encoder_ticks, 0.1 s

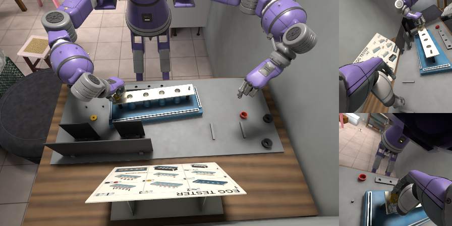R joints 118 25 -95 57 126 -104 -116, 524 -132 139, 0 0 -100, -88 48 0, 22, tips 15 28 124, 24 66 125, 6 65 125, -10 40 64. L joints 128 56 -93 54 124 -79 -61, 592 377 233, 0 0 -100, -53 85 0, 35, tips 15 -13 125, 15 -81 125, 6 -43 74, -10 -40 66. Torso joints 410. Base. Camera 989 58 797, -49 4 -87, 6 100 1
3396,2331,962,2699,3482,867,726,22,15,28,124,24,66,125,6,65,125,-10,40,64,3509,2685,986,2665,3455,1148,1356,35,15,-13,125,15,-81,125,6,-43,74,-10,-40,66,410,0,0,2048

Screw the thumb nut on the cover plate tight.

3395,2435,970,2820,3517,1036,971,7,16,40,121,23,60,124,6,60,123,-10,40,61,3509,2685,986,2665,3455,1148,1356,35,15,-13,125,15,-81,125,6,-43,74,-10,-40,66,410,0,0,2048
